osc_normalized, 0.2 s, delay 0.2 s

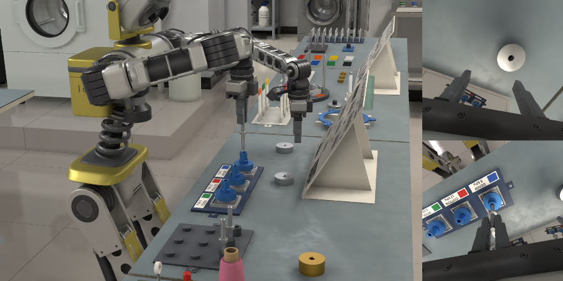R 315 116 992, 0 0 -100, 20 98 0, 9. L 441 323 887, 0 0 -100, -21 98 0, 76. Base. Camera 768 -1701 1567, -27 91 -32, 96 28 -2

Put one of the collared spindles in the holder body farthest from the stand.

[0.003, -0.006, -0.043, 0.000, 0.000, 0.000, 0.89, 0.000, 0.000, 0.000, 0.000, 0.000, 0.000, -0.38, 0.000, 0.000, 0.000]
